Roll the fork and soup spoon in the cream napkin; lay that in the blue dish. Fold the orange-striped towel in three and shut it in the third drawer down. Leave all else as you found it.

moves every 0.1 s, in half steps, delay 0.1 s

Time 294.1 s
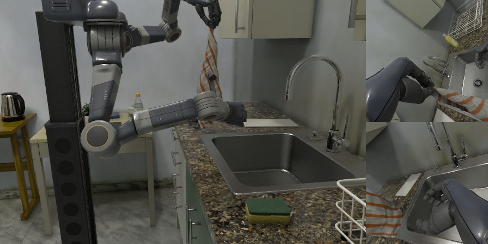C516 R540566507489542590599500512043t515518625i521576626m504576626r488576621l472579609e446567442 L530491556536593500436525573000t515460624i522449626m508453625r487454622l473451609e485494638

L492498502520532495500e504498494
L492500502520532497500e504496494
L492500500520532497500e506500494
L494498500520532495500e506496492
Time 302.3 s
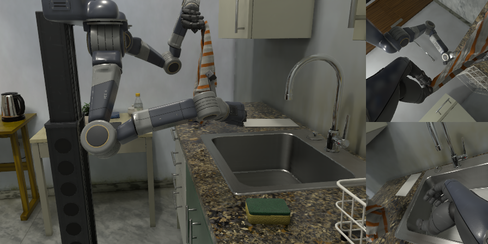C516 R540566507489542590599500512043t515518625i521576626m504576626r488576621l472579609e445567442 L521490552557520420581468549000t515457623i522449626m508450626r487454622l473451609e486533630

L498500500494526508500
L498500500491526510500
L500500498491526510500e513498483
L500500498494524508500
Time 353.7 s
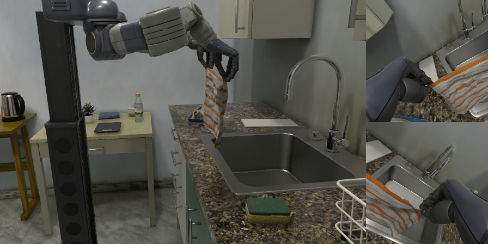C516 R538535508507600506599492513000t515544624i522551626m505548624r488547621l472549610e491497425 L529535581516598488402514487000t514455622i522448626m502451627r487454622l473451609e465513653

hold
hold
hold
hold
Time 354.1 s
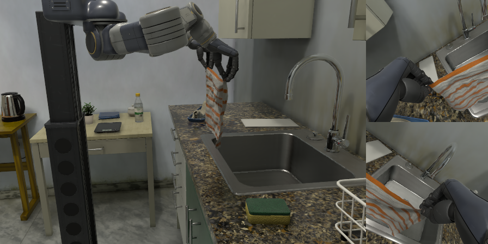C516 R538535508507600506599492513000t515544624i522551626m505548624r488547621l472549610e491497425 L529535581516598488402514487000t514455622i522448626m502451627r487454622l473451609e465513653

hold
hold
Rt504532483
hold
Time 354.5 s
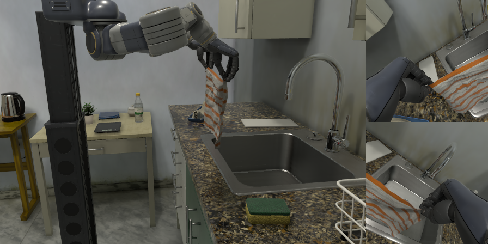C516 R538535508507600506599492513000t515544624i522551626m505548625r488547621l472549610e491497425 L529535581516598488402514487000t514455622i522448626m502451627r487454622l473451609e465513653

hold
hold
hold
hold
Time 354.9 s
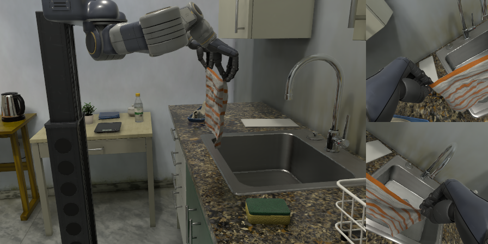C516 R538535508507600506599492513000t515544624i522551626m505548625r488547621l472549610e491497425 L529535581516598488402514487000t514455622i522448626m502451627r487454622l473451609e465513653

hold
hold
hold
hold
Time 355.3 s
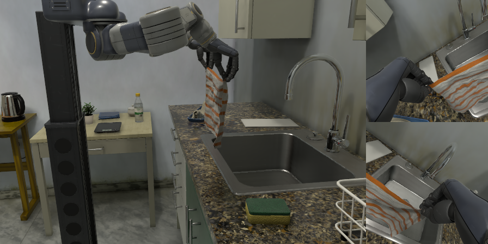C516 R538535508507600506599492513000t515544624i522551626m504548625r488547621l472549610e491497425 L529535581516598488402514487000t514455622i522448626m502451627r487454622l473451609e465513653

hold
hold
hold
hold
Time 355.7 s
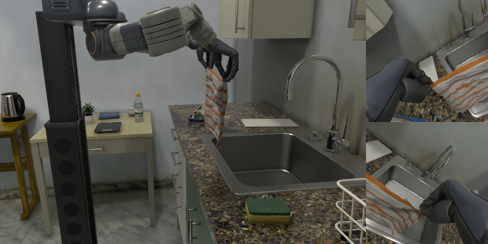C516 R538535508507600506599492513000t515544624i522551626m504548625r488547621l472549610e491497425 L529535581516598488402514487000t514455622i522448626m502451627r487454622l473451609e465513653

hold
hold
hold
hold
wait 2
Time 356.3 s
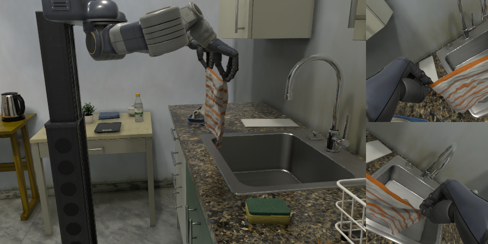C516 R538535508507600506599492513000t515544624i522551626m504548625r488547621l472549610e491497425 L529535581516598488402514487000t514455622i522448626m502451627r487454622l473451609e465513653

hold
L498498500502500502500
R498500500494502498500 L498498498512498505500
R498500502488502497500 L498498498522498505500
R496500502486502497500 L500500498528496508500
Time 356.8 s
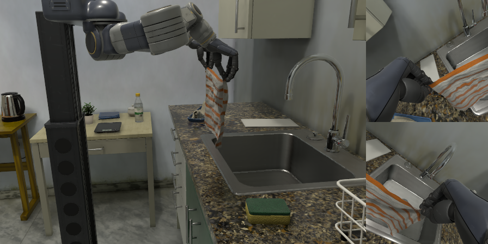C516 R538535508508600502599491513000t515544624i522551626m504548625r488547621l472549610e492495426 L529535581513599497402512488000t514455622i522448626m502451627r487454622l473451609e470508651

R496500502484502497500 L500500498530496508500
R496498502484502497500 L498498496530498508500
R498498502486502499500e523490523 L498498498528496506500e538454466
R498500502486502499500e525500525 L498498498528496506500
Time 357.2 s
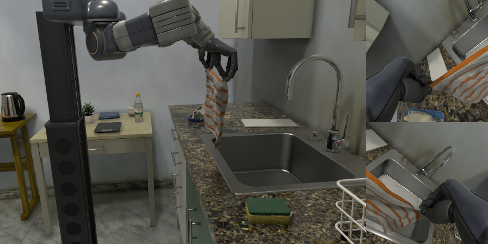C516 R538535508510599491599491512000t515544624i522551626m504548625r488547621l472549610e497491431 L529535582507598519401509487000t514455622i522448626m502451627r487454622l473451609e479498644

R496500504486500497500 L498498498528498508500e530450466
R496500502490500497500e515500517 L498500498518498505500
hold
L496498502
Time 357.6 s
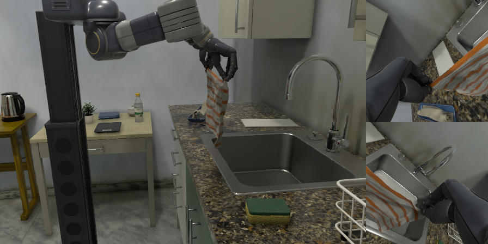C516 R538535508511598484599491512000t515544624i522551626m504548625r488547621l472549610e500491434 L529535582503595532401508487000t514455622i522448626m502451627r487454622l473451609e484491639

L496498502
hold
hold
R498498500
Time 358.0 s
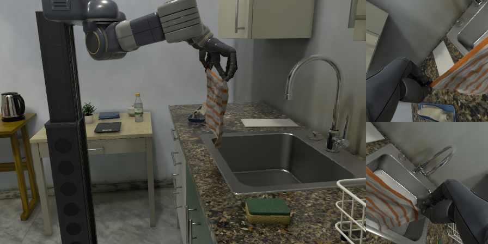C516 R538535508511598484599491512000t515544624i522551626m504548625r488547621l472549610e500491434 L529535582503595531401508487000t514455622i522448626m502451627r487454622l473451609e484491639

L500500498
hold
hold
hold
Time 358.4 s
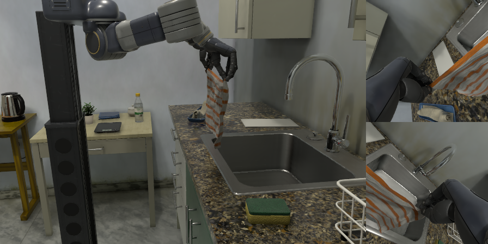C516 R538535508511598484599491512000t515544624i522551626m504548625r488547621l472549610e500491434 L529535582503595531401508487000t514455622i522448626m502451627r487454622l473451609e484491639

hold
hold
hold
hold
Re504514500
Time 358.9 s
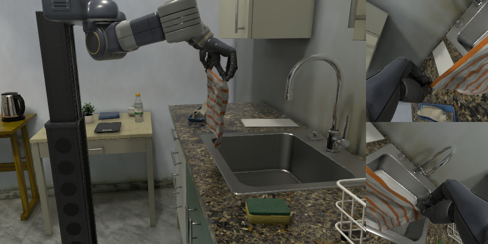C516 R538535508511598484599491512000t515544624i522551626m504548625r488547621l472549610e500491434 L529535582503595531401508487000t514455622i522448626m502451627r487454622l473451609e484491639

Re510538503
Re514550507
hold
hold
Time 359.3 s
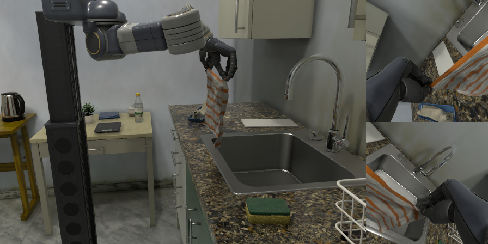C516 R538535508511598484599491512000t515544624i522551626m504548625r488547621l472549610e502499435 L529535582503595531401508487000t514455622i522448626m502451627r487454622l473451609e484491639

hold
hold
B498500500
B490502500
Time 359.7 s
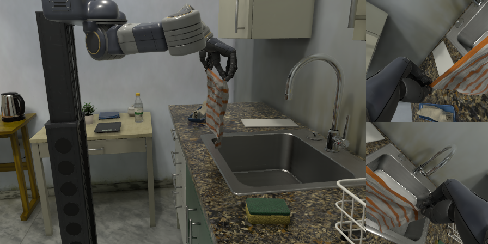C516 R538535508511598484599491512000t515544624i522551626m504548625r488547621l472549610e501499435 L529535582503595531401508487000t514455622i522448626m502451627r487454622l473451609e483491639

B477505500
B464509500
B453511500
B445513501
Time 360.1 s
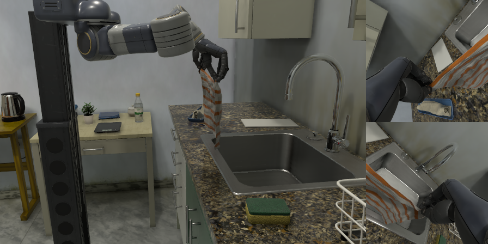C516 R524535509511598484599491512000t515544624i522551626m504548625r488547621l472549610e487498436 L515535583503595531401508487000t514455622i522448626m502451627r487454622l473451609e469491640

B442513501
L500500502 B444513500
B451511500
B460509500
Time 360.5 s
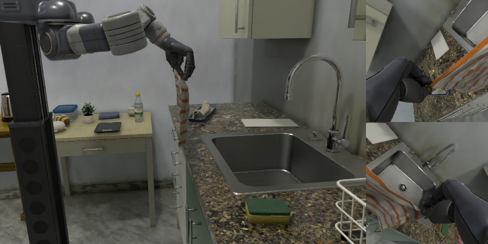C516 R497534512512598484599490513000t515544624i522551626m504548625r488547621l472549610e462499439 L488534586504595531401508487000t514455622i522448626m502451627r487454622l473451609e444492643

B472506500
B486503500
hold
hold
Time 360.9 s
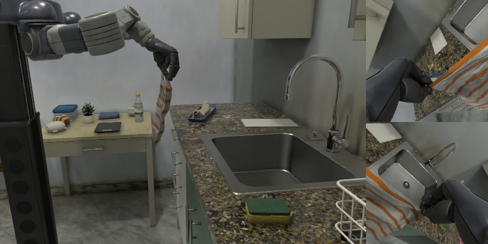C516 R490535513512598484599490513000t515544624i522551626m504548625r488547621l472549610e454499440 L480535587504595531401508487000t514455622i522448626m502451627r487454622l473451609e436492644

hold
hold
hold
hold
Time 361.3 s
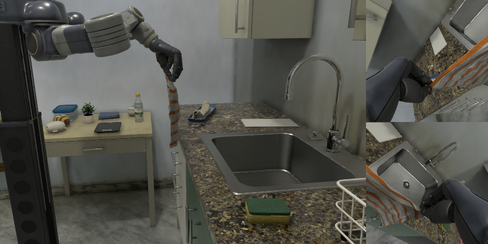C516 R491535513511598484599491513000t515544624i522551626m504548625r488547621l472549610e454499440 L482535586503595531401508487000t514455622i522448626m502451627r487454622l473451609e436491644

hold
hold
hold
hold
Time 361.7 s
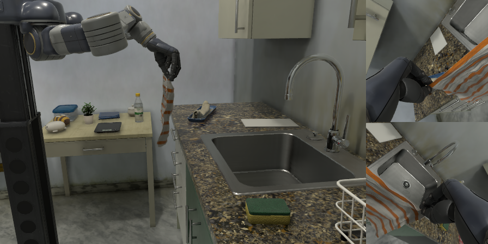C516 R491535513511598484599491513000t515544624i522551626m504548625r488547621l472549610e454499440 L481535586503595531401508487000t514455622i522448626m502451627r487454622l473451609e436491644

R496498500
R496504500 L496504500
R502540500500500502500 L500540502500500502500
R508582500502500506500 L508580502498500504500
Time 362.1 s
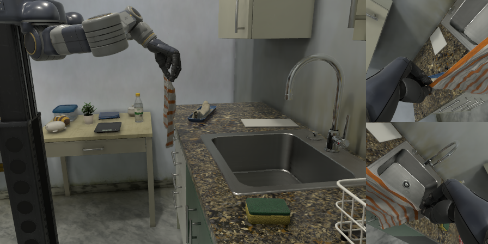C516 R491539513510598484599492513000t515544624i522551626m504548625r488547621l472549610e454501439 L481538587503595531401507487000t514455622i522448626m502451627r487454622l473451609e436494644

R512600501502500506500e494552494 L514600503498500506500e504550502
R514602501502500506500e494546496 L514602503498500504500e500548506
R512600499502500506500e494548500 L512600503496502504500e498550500
R514598501502500506500e494550502 L512598505496500504500e500550502
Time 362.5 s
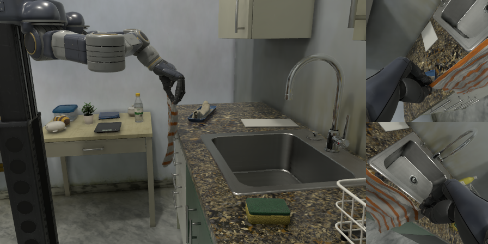C516 R494561513505599485599497513000t515544624i522551626m504548625r488547621l472549610e453512439 L485561587499596529401503487000t514454622i522448626m502451627r487454622l473451609e437505644

R524594501502500506500e498546508 L524594505498500504500e502548494
R538590504502500506500e503542514 L538590506498502506500e505544488
R558578508500500508500e513534525 L556580507498500508500e511538483
R572568508500500508500e520526535 L572568510498500508500e518530475
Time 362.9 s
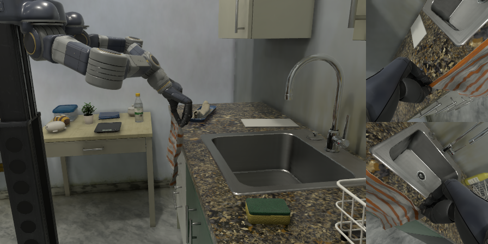C516 R503581514499599486599503513000t515544624i522551626m504548625r488547621l472549610e454521442 L493581588494596527401498487000t514454622i522448626m502451627r487454622l473451609e438514642

R581556511500500508500e526518542 L583556511498500508500e522524467
R585544511500500506500e529512550 L585544511500500508500e526520462
R583528511e527506548 L581528511e526514462
R575516511 L575516511e522512463
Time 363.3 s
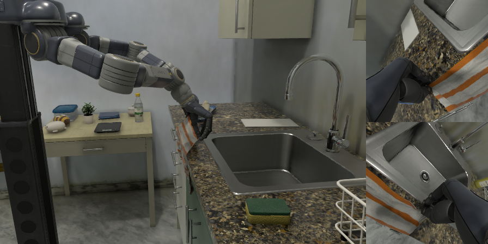C516 R521592516494599485599508512000t515544624i522551626m504548625r488547621l472549610e460524452 L512592591489596527401492487000t514454622i522448626m502451627r487454622l473451609e443519634

R570504510500500496500 L570506508498500494500e520508467
R566498510500500492500 L566500508498500492500e520504467
R564496510502500492500 L566496508500500492500e518504465
R564496508502500492500 L564494508500500492500e520504461
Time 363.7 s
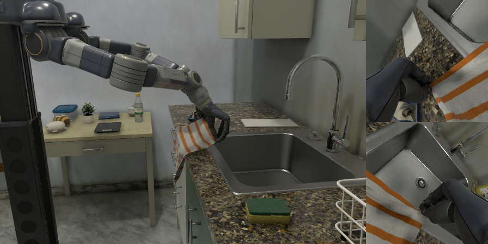C516 R537593518497599486599505513000t515544624i522551626m504548625r488547621l472549610e464524460 L527593593492596527401495487000t514454622i522448626m502451627r487454622l473451609e448520627

R566496508500500492500 L564496508500500492500e521504457
R560496508500500494500 L560496508
R536496504500500496500 L536496504500502496500
hold
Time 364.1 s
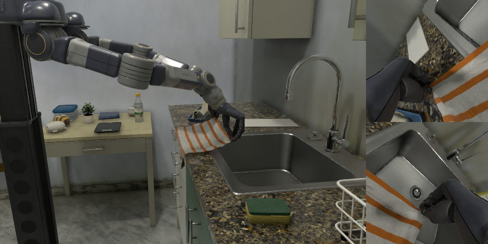C516 R549593520501599486599501513000t515544624i522551626m504548625r488547621l472549610e467524469 L540593594495596527401499488000t514454622i522448626m502451627r487454622l473451609e451520619

R496496500
R494496500500500498500
R496498500
hold
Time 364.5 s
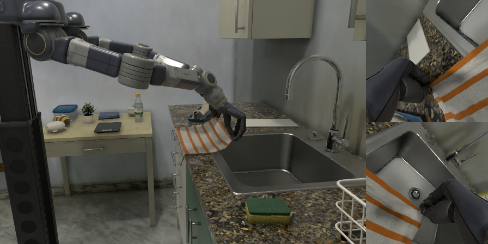C516 R549592520502599486599500513000t515544624i522551626m504548625r488547621l472549610e467524468 L539592595496596527401500488000t514455622i522448626m502451627r487454622l473451609e451520620

hold
hold
hold
hold
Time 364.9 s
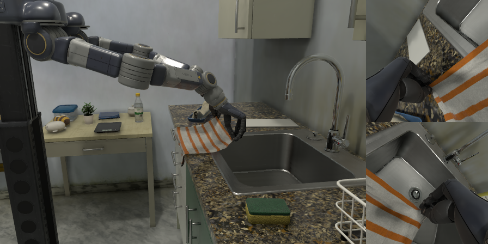C516 R549593520502599486599500513000t515544624i522551626m504548625r488547621l472549610e467524468 L540593594496596527401500488000t514455622i522448626m502451627r487454622l473451609e451520620

hold
hold
hold
hold
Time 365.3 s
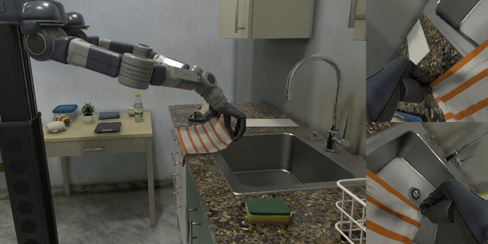C516 R549593520502599486599500513000t515544624i522551626m504548625r488547621l472549610e467524468 L539592595496596527401500488000t514455622i522448626m502451627r487454622l473451609e451520620

hold
hold
hold
hold
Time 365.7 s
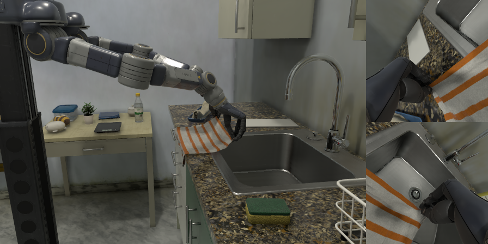C516 R549593520502599486599500513000t515544624i522551626m504548625r488547621l472549610e467524468 L539592594496596527401500488000t514455622i522448626m502451627r487454622l473451609e451520620

hold
hold
hold
hold
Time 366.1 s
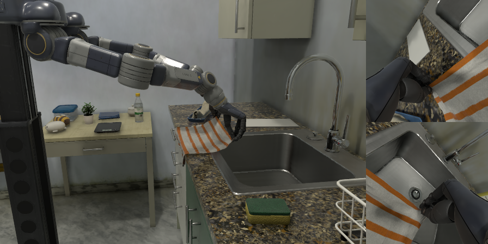C516 R549593520502599486599500513000t515544624i522551626m504548625r488547621l472549610e467524468 L539592594496596527401500488000t514455622i522448626m502451627r487454622l473451609e451520620

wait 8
R510498503 L508498500
R524498503 L520498503500498498500
R528498506 L526500504
R526498504 L522500503
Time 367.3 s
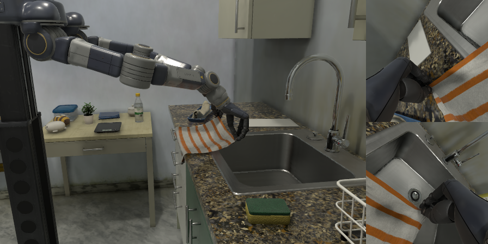C516 R554593520501599486599500513000t515544624i522551626m504548625r488547621l472549610e468524473 L544593595497596527401500487000t514455622i522448626m502451627r487454622l473451609e452521616

R514498503 L512498501
hold
hold
hold
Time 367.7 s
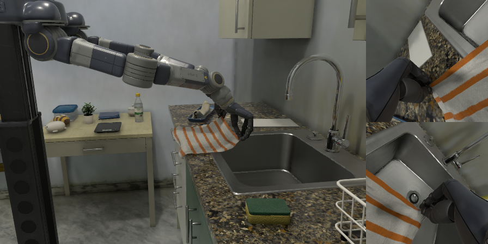C516 R556593521502599486599500513000t515544624i522551626m504548625r488547621l472549610e468524475 L546593595497596527401500487000t514455622i522448626m502451627r487454622l473451609e453521614

hold
hold
L496498502
hold
hold
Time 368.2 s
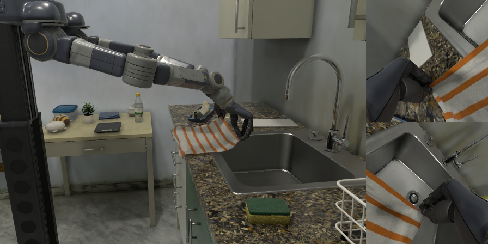C516 R556593521502599486599500513000t515544624i522551626m504548625r488547621l472549610e468524475 L545593595497596527401500487000t514455622i522448626m502451627r487454622l473451609e453521614

hold
hold
R472496494503500488500 L472496498501500488500
R444494491505500476500 L446494495501500476500
R428494490508500472500e469512416 L432492494502500472500e468498570
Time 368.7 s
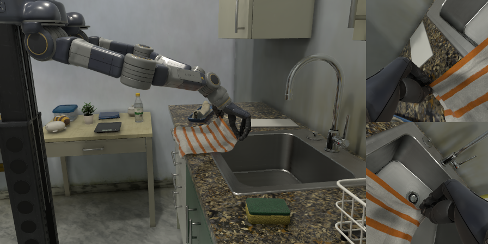C516 R551592520510599488599491513000t515544624i522551626m504548625r488547621l472549610e465525466 L541592595505596528401509487000t514455622i522448626m502451627r487454622l473451609e450521622

R426494491508498472500 L430494492500500472500e469506556
R430500492508498470500 L432502492500502470500e467516548
R434508492506500470500 L436508492500502470500e468528536
R440514492506500470500 L442512494500500470500e468536526
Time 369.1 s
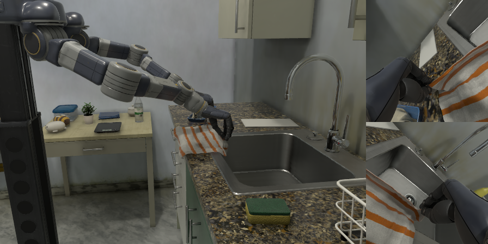C516 R537592518532594493594469512000t515544624i522551626m504548625r488547621l472549610e456532451 L527592593527592528406531488000t514455622i522448626m502451627r487454622l473451609e442524634

R444518493506498470500 L444518495502500470500e469544518
R444522493506498468500 L444522493502502468500e471544512
R444522493506500468500 L444522493502502468500
R446524493506498470500 L446524495502500470500
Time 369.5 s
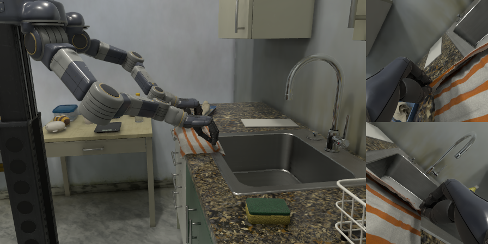C516 R525596516553585498584447510000t515544624i522551626m504548624r488547621l472549610e442546445 L516596592548583529416553489000t514455622i522448626m502451626r487454622l473451609e435533638

R450524495506498470500 L450524495502500470500
R468516498503498480500 L468516494501502480500
R488504501 L488506497
hold
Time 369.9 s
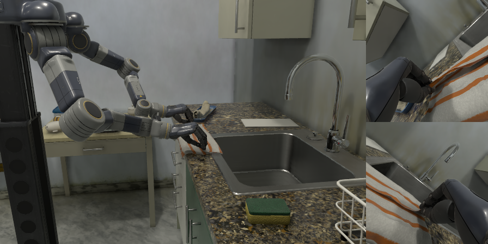C516 R519599516565576501576436510000t515544624i522551626m504548624r488547621l472549610e433553444 L509599591560575529424564490000t514455622i522448626m502451626r487454622l473451609e431540637

R500500500500500500500
hold
hold
hold
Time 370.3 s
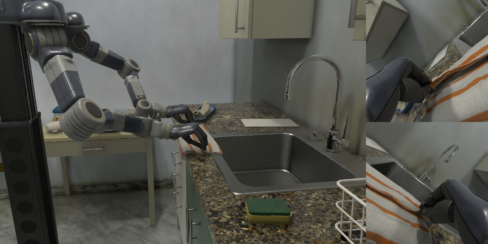C516 R519599516565576501576436510000t515544624i522551626m504548624r488547621l472549610e433553444 L509599591559575529424564490000t514455622i522448626m502451626r487454622l473451609e431540637

hold
R498496500 L498496502r500499500
Rt503522489i497486494m500498498r499504501l499504500 Lt504482491i498515494m502505496r500495501l499496500
R496494500t501500498i499502499m499510500r499514501l499511501 L496496500t502501499i499497500m502493499r500490501l498488501
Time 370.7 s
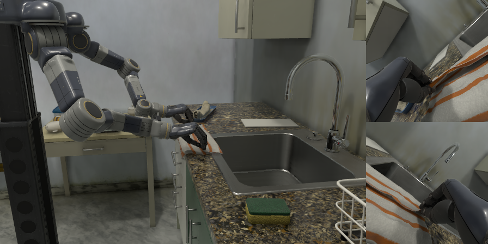C516 R519599516564576501576436510000t515544624i522551626m504548624r487548622l472550609e433553444 L509599591559575529424564490000t514455622i523448626m502451627r487452622l473450609e431540637

Rt500482501i500510499m500515501r499517500l499516500 L496496498t501517502i498486500m501486500r499482500l499482500
R496496500t501479501i500516500m500513500r500513500l501517500 L496494500t500521502i497483500m501484499r500486499
R498494500t501481501i500516499m500513501r501509499l501510499 L496494500t501519502i498483499m501487499r501493499l501493499
R498494500t500493500i500508500m500508501r501505500l501506499 Lt500508500i499494499m501493499r501494500l501495500
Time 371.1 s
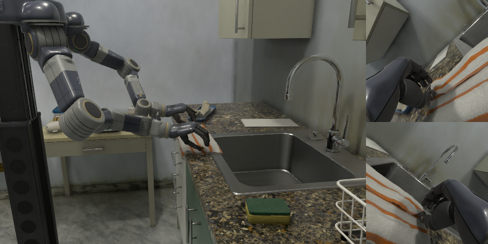C516 R519598516565576501576436510025t515526624i521567626m504564625r487565622l472569610e433553444 L509598591559575529424564490026t515474624i521432626m504434625r487436621l472433609e431540638

R498494500t500499500m500504501 L498496500t500501500i500500499m500498500
L498494500
R496494496t500501500i500499500r500501500 L496494504
R497492480e499488486 L493494518e497488512
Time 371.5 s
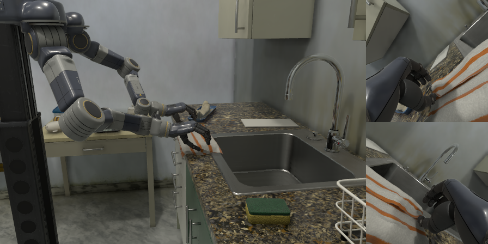C516 R519597515565576501576436510029t515525624i521569625m504569626r487568622l472571609e433553443 L509597591559575529424564490029t515475624i521431625m504432625r488431622l472430610e431539638

R500492464e493480476 L492492532e491482521
R503492456e490480471 L492490538e484482527
R501488456e486480471 L490488537e482482527
R496484460502498498500e482480471 L486484533496504498500e478478531
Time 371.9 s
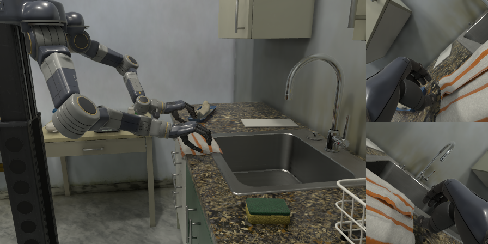C516 R519596507565576501576436510028t515525624i521568625m504568626r487569622l472571609e430548437 L507596598559575529424564490028t515475624i521431625m504432625r488431622l472430610e428535644

R490480463504496496500t500496500i500505500m500505500r500505500l500504500e478480471 L482480529492508494500t500504500i500496500m500495500r500496500l500495500e472476534
R483476475508494494500t500491500i500509500m500509500r500509500l500508500 L479476521487514491500t500509500i500491500m500491500r500491500l500491500e466474538
R479472483512492493500t500492500 L475472515481518489500
R475472488512490493500l500505500 L473472510479520487500e443484541
